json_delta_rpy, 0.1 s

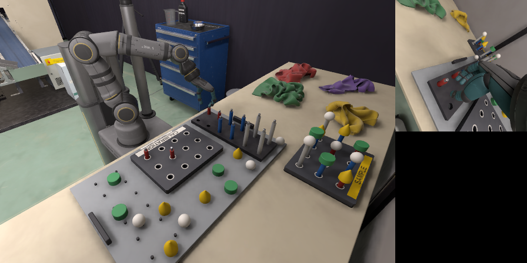R 294 243 91, 0 -1 -100, 92 40 -1, 27, tips 13 20 105, 20 59 106, 6 59 106. Base. Camera 799 -297 514, -57 55 -61, 70 71 -1

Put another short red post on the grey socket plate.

{"arm": {"position": {"x": -0.3, "y": 1.8, "z": -0.8}}}
